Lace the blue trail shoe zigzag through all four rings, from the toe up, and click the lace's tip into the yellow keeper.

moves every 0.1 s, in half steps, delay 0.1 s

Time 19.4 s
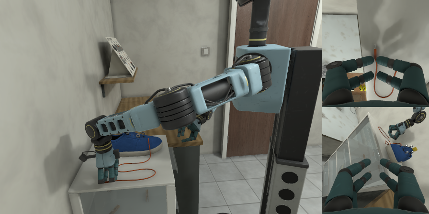C519 R525622481435531431441422520019t519482631i519518631m481518631r481482631e611567563 L449621401507600500492500600002t519509609i519490609m481490609r481510609e509540367

Lt500500499i500501499m500501499r500499499
Lt500498499i500503498m500503498r500497498
Li500504498m500503498r500497498
hold
Lt500498499
L503496500i500503498
hold
L503494500t500499499i500502498
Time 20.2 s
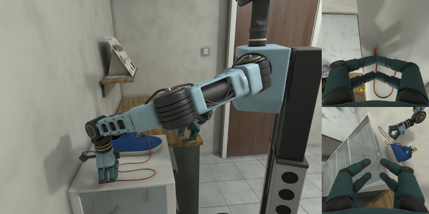C519 R525622481435531431441422520019t519482631i519518631m481518631r481482631e611567563 L449621401507600500491500600000t519506609i519493610m481494609r481506609e509540367

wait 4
Lr500498499
Li500502498m500502499
Lt500499499
hold
hold
hold
Lt500500499i500501499m500501499r500499499
Lt500504499i500497499m500497499r500503499
Lt500508500i500493500m500493500r500507500
Lt500508500i500492500m500492500r500508500
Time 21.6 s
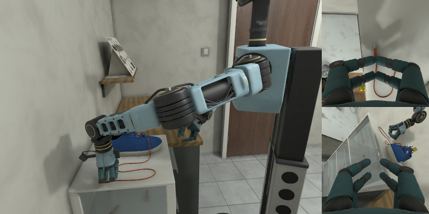C519 R525622481435531431441422520019t519482631i519518631m481518631r481482631e611567563 L449621401507600500491500600000t519507608i519492609m481493609r481507609e509540366

Lt500505501r500505501
Li500497500m500497500
L500498500r500501500
L500496500i500501500
Lt500499500m500501500
